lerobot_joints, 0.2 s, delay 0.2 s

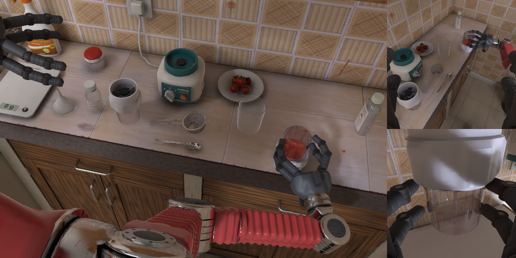R joints 35 -4 87 77 56 -98 167, 536 -466 954, 94 34 6, -34 94 0, 75, tips 18 -45 147, 18 46 147, -18 44 147, -18 -43 147. L joints 35 25 -10 139 -109 84 -85, 416 57 1276, 42 -83 -37, -88 -47 4, 126, tips 18 74 147, 18 -74 147, -18 -74 147, -18 74 147. Torso joints 561. Camera -71 -321 1746, 60 13 -79, 22 -98 0
{"right_j1.pos": 35.5, "right_j2.pos": -4.4, "right_j3.pos": 87.0, "right_j4.pos": 76.5, "right_j5.pos": 55.8, "right_j6.pos": -97.8, "right_j7.pos": 167.3, "right_grip.pos": 60, "right_thumb_x.pos": 18.4, "right_thumb_y.pos": -45.0, "right_thumb_z.pos": 146.6, "right_index_x.pos": 18.4, "right_index_y.pos": 46.4, "right_index_z.pos": 146.5, "right_middle_x.pos": -18.4, "right_middle_y.pos": 44.0, "right_middle_z.pos": 146.6, "right_ring_x.pos": -18.4, "right_ring_y.pos": -43.3, "right_ring_z.pos": 146.6, "left_j1.pos": 34.7, "left_j2.pos": 25.4, "left_j3.pos": -10.4, "left_j4.pos": 139.5, "left_j5.pos": -109.2, "left_j6.pos": 84.0, "left_j7.pos": -85.2, "left_grip.pos": 100, "left_thumb_x.pos": 18.4, "left_thumb_y.pos": 74.0, "left_thumb_z.pos": 146.6, "left_index_x.pos": 18.4, "left_index_y.pos": -74.1, "left_index_z.pos": 146.5, "left_middle_x.pos": -18.4, "left_middle_y.pos": -74.1, "left_middle_z.pos": 146.5, "left_ring_x.pos": -18.4, "left_ring_y.pos": 74.1, "left_ring_z.pos": 146.5, "t1.pos": 560.9}

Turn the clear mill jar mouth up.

{"right_j1.pos": 35.5, "right_j2.pos": -4.4, "right_j3.pos": 87.0, "right_j4.pos": 76.5, "right_j5.pos": 55.8, "right_j6.pos": -97.8, "right_j7.pos": 167.3, "right_grip.pos": 54, "right_thumb_x.pos": 18.4, "right_thumb_y.pos": -37.5, "right_thumb_z.pos": 146.6, "right_index_x.pos": 18.4, "right_index_y.pos": 44.6, "right_index_z.pos": 146.6, "right_middle_x.pos": -18.4, "right_middle_y.pos": 44.2, "right_middle_z.pos": 146.6, "right_ring_x.pos": -18.4, "right_ring_y.pos": -35.3, "right_ring_z.pos": 146.6, "left_j1.pos": 34.7, "left_j2.pos": 25.4, "left_j3.pos": -10.4, "left_j4.pos": 139.5, "left_j5.pos": -109.2, "left_j6.pos": 84.0, "left_j7.pos": -85.2, "left_grip.pos": 100, "left_thumb_x.pos": 18.4, "left_thumb_y.pos": 74.0, "left_thumb_z.pos": 146.6, "left_index_x.pos": 18.4, "left_index_y.pos": -74.1, "left_index_z.pos": 146.5, "left_middle_x.pos": -18.4, "left_middle_y.pos": -74.1, "left_middle_z.pos": 146.5, "left_ring_x.pos": -18.4, "left_ring_y.pos": 74.1, "left_ring_z.pos": 146.5, "t1.pos": 560.9}
